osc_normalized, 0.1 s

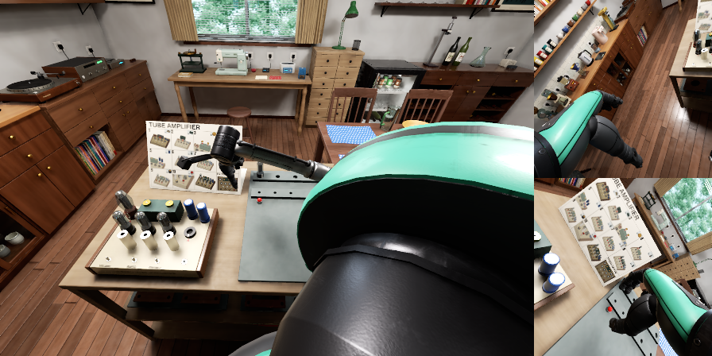R 455 -373 233, -7 -16 -98, 86 -51 2, 56, tips 15 11 124, 24 83 125, 7 82 125, -10 40 66, -21 39 60. L 311 413 494, 0 0 -100, -100 0 0, 96, tips 15 12 123, 21 -106 124, 4 -106 125, -13 -107 122, -28 -104 102. Base. Head -50 40. Camera 63 -65 661, 47 -58 -66, -77 -64 2

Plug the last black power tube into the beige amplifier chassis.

[0.011, -0.143, -0.012, -0.004, 0.006, 0.056, -0.17, 0.000, 0.000, 0.000, 0.000, 0.000, 0.000, 0.000, 0.000, 0.000, 0.000, 0.000, 0.000, 0.000, 0.000, 0.000, 0.000, 0.000, 0.000, 0.000, 0.000, 0.000, -1.00, 0.000, 0.000, 0.000, 0.000, 0.000, 0.000, 0.000, 0.000, 0.000, 0.000, 0.000, 0.000, 0.000, 0.000, 0.000, 0.000, 0.000, 0.000, 0.000, 0.000]
